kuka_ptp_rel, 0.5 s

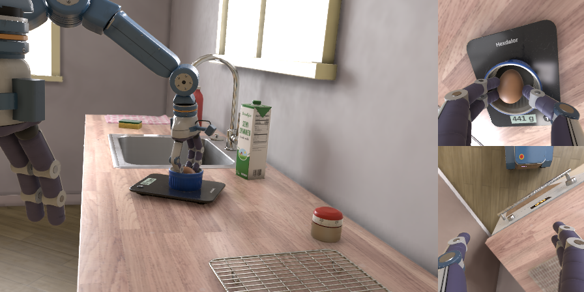R joints 133 0 64 0 -68 -90, 659 -225 204, 0 0 -100, 0 100 0, 126, tips 0 -75 146, 12 74 147, -12 74 147. L joints 125 37 65 -32 -51 62, 591 551 65, 3 13 -99, -26 -96 -13, 34, tips 0 26 145, 12 -25 146, -12 -25 146. Torso joints 788. Camera 907 -514 366, -21 96 -21, 97 23 7

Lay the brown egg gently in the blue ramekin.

L: GRIP(41.2)
L: SET_thumb({thumb_x 0.0, thumb_y 1.2, thumb_z -0.3})
L: SET_index({index_x 0.0, index_y -1.1, index_z -0.2})
L: SET_middle({middle_x 0.0, middle_y -1.3, middle_z -0.4})
